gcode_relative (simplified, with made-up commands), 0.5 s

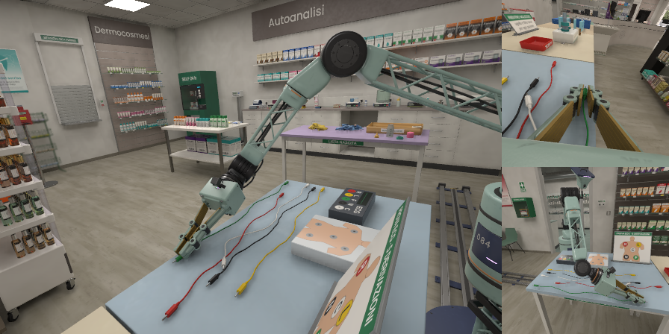R 1098 136 25, 47 75 -46, 85 -53 0, 11. Camera 849 729 451, 7 -95 -30, -100 -5 -6

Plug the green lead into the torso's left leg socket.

G91 G1 X-32.9 Y7.4 Z38.9 A-8.9 B2.1 C4.7 S0.0
